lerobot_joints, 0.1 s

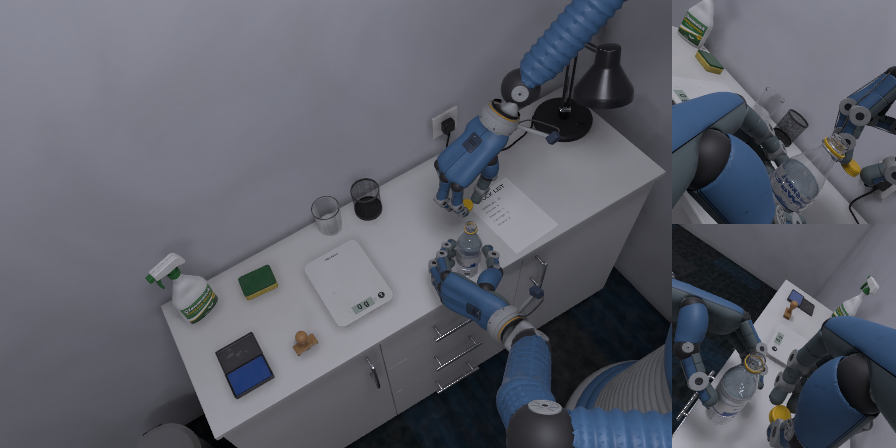R joints 135 29 16 108 -12 -8 -48, 673 -242 198, 0 -1 -100, 72 70 -1, 22, tips 27 51 198, 42 97 200, 11 100 199, -19 68 93. L joints 91 13 39 102 -35 52 39, 655 -153 109, 10 -93 -34, -99 -11 0, 63, tips 27 -29 198, 37 -117 200, 7 -117 199, -22 -118 194. Torso joints 326. Camera 570 608 1425, 28 -49 -83, -95 -28 -15
{"right_j1.pos": 134.9, "right_j2.pos": 29.4, "right_j3.pos": 16.5, "right_j4.pos": 107.6, "right_j5.pos": -11.9, "right_j6.pos": -7.7, "right_j7.pos": -48.3, "right_grip.pos": 14, "right_thumb_x.pos": 26.7, "right_thumb_y.pos": 50.6, "right_thumb_z.pos": 198.0, "right_index_x.pos": 42.0, "right_index_y.pos": 96.8, "right_index_z.pos": 199.9, "right_middle_x.pos": 11.4, "right_middle_y.pos": 99.6, "right_middle_z.pos": 199.4, "right_ring_x.pos": -18.6, "right_ring_y.pos": 67.7, "right_ring_z.pos": 93.2, "left_j1.pos": 91.1, "left_j2.pos": 12.8, "left_j3.pos": 39.3, "left_j4.pos": 101.8, "left_j5.pos": -35.0, "left_j6.pos": 52.1, "left_j7.pos": 38.7, "left_grip.pos": 41, "left_thumb_x.pos": 26.6, "left_thumb_y.pos": -28.7, "left_thumb_z.pos": 198.1, "left_index_x.pos": 36.7, "left_index_y.pos": -117.3, "left_index_z.pos": 200.0, "left_middle_x.pos": 7.3, "left_middle_y.pos": -117.2, "left_middle_z.pos": 199.5, "left_ring_x.pos": -21.7, "left_ring_y.pos": -118.4, "left_ring_z.pos": 193.7, "t1.pos": 325.7}

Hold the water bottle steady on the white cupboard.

{"right_j1.pos": 131.4, "right_j2.pos": 36.5, "right_j3.pos": 27.4, "right_j4.pos": 98.7, "right_j5.pos": -16.5, "right_j6.pos": -29.5, "right_j7.pos": -63.4, "right_grip.pos": 5, "right_thumb_x.pos": 26.8, "right_thumb_y.pos": 55.4, "right_thumb_z.pos": 196.8, "right_index_x.pos": 41.3, "right_index_y.pos": 94.8, "right_index_z.pos": 198.9, "right_middle_x.pos": 11.3, "right_middle_y.pos": 97.4, "right_middle_z.pos": 198.6, "right_ring_x.pos": -18.5, "right_ring_y.pos": 67.4, "right_ring_z.pos": 93.4, "left_j1.pos": 91.2, "left_j2.pos": 12.9, "left_j3.pos": 39.3, "left_j4.pos": 101.8, "left_j5.pos": -35.1, "left_j6.pos": 52.0, "left_j7.pos": 38.8, "left_grip.pos": 38, "left_thumb_x.pos": 26.6, "left_thumb_y.pos": -33.1, "left_thumb_z.pos": 198.1, "left_index_x.pos": 36.7, "left_index_y.pos": -118.3, "left_index_z.pos": 199.5, "left_middle_x.pos": 7.3, "left_middle_y.pos": -112.2, "left_middle_z.pos": 199.5, "left_ring_x.pos": -21.7, "left_ring_y.pos": -113.4, "left_ring_z.pos": 193.7, "t1.pos": 325.3}
